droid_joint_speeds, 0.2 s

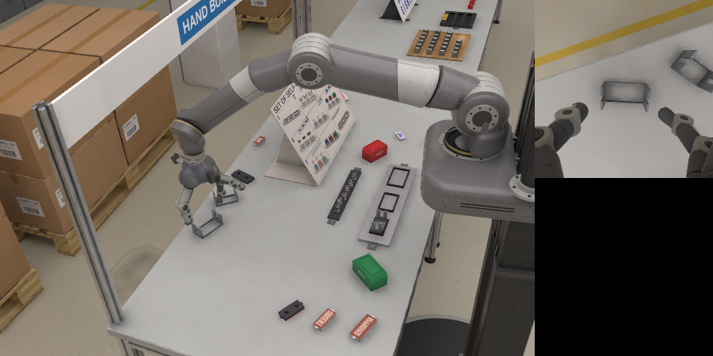R joints -7 68 -9 60 -7 61 100, 766 33 949, 0 0 -100, -48 -88 0, 98, tips 0 -62 176, 30 124 157, 0 59 178, -30 125 157. Torso joints 944. Base. Camera 181 1221 2028, 25 -76 -60, -96 -25 -7

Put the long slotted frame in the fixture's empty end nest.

[0.02, 0.10, 0.00, -0.08, 0.02, -0.03, 0.00, 0.35, 0.000, 0.000, 0.000, 0.000, 0.000, 0.000, 0.000, 0.000, 0.000, 0.000, 0.000, 0.000, -0.001, 0.000, 0.000, 0.00]
